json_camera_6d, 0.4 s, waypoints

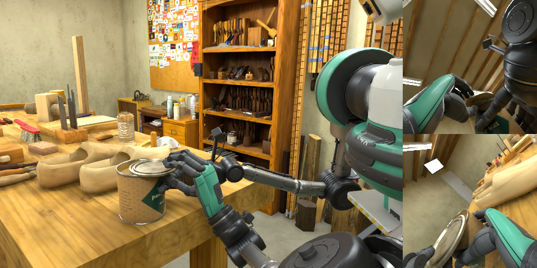R -130 115 708, -66 28 -70, -75 -16 64, 96, tips 15 -12 123, 21 105 124, 4 104 125, -13 104 121, -28 96 107. L -65 77 661, -91 -23 35, -18 97 17, 24, tips 15 -27 125, 21 -66 125, 5 -66 126, -12 -66 121, -28 -66 109. Camera 355, 0 -97 -24
{"right": {"position": [-0.130, 0.115, 0.708], "rotation": [-0.070, -0.946, -0.316, -0.748, -0.159, 0.644], "gripper": 0.096, "thumb": [0.015, -0.012, 0.123], "index": [0.021, 0.105, 0.124], "middle": [0.004, 0.104, 0.125], "ring": [-0.013, 0.104, 0.121], "little": [-0.028, 0.096, 0.107]}, "left": {"position": [-0.065, 0.077, 0.661], "rotation": [0.381, -0.089, 0.920, -0.184, 0.968, 0.170], "gripper": 0.024, "thumb": [0.015, -0.027, 0.125], "index": [0.021, -0.066, 0.125], "middle": [0.005, -0.066, 0.126], "ring": [-0.012, -0.066, 0.121], "little": [-0.028, -0.066, 0.109]}}

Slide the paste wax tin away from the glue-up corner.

{"right": {"position": [-0.130, 0.115, 0.708], "rotation": [-0.072, -0.946, -0.315, -0.748, -0.158, 0.645], "gripper": 0.087, "thumb": [0.015, 0.006, 0.127], "index": [0.021, 0.097, 0.127], "middle": [0.004, 0.097, 0.125], "ring": [-0.013, 0.102, 0.122], "little": [-0.028, 0.097, 0.107]}, "left": {"position": [-0.047, 0.075, 0.651], "rotation": [0.374, -0.111, 0.921, -0.049, 0.989, 0.139], "gripper": 0.021, "thumb": [0.015, -0.030, 0.124], "index": [0.021, -0.064, 0.125], "middle": [0.004, -0.064, 0.125], "ring": [-0.012, -0.064, 0.121], "little": [-0.028, -0.066, 0.109]}}
